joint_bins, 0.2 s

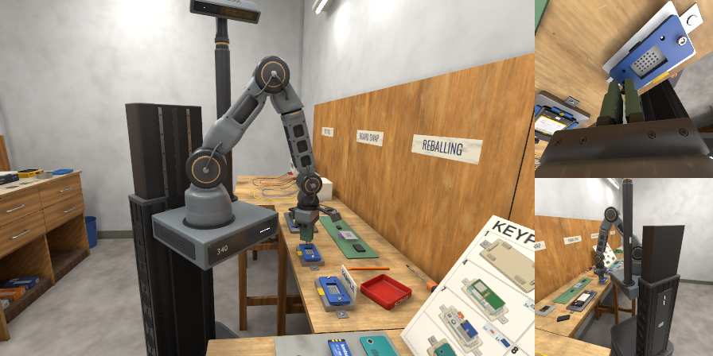R joints -51 30 134 1 16 -142, 258 248 55, 0 1 -100, 22 -98 -1, 8. Torso joints 537. Base. Camera 678 -438 434, -64 73 -22, 75 66 1

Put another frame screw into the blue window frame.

127 132 127 122 123 134 15 128 128 128 128
